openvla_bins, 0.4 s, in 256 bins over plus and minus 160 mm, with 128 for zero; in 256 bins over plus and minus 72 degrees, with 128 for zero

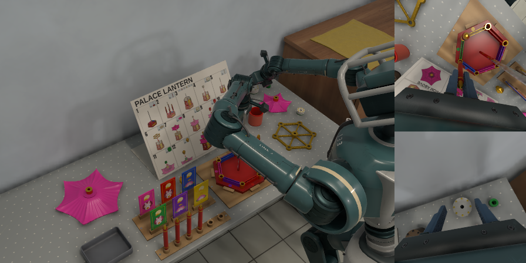R 250 -210 1897, -30 25 92, 88 -31 37, 66. L 141 0 1538, -1 73 68, -51 58 -63, 13. Base. Camera 1175, 2 -73 -68

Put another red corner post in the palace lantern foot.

128 128 128 128 128 128 154 128 138 137 128 128 128 0 128 128 128
